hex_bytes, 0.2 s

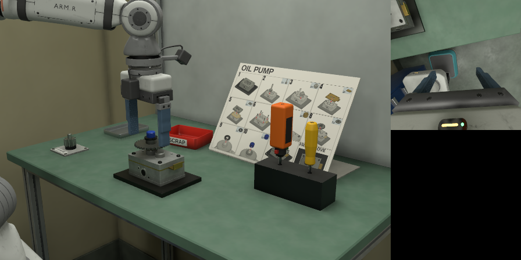R -98 267 874, 0 100 0, 64 0 -77, 96. Camera 491, -1 29 96, 100 2 0

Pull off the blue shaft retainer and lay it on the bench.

91E66B84A7FE7FE9213E2
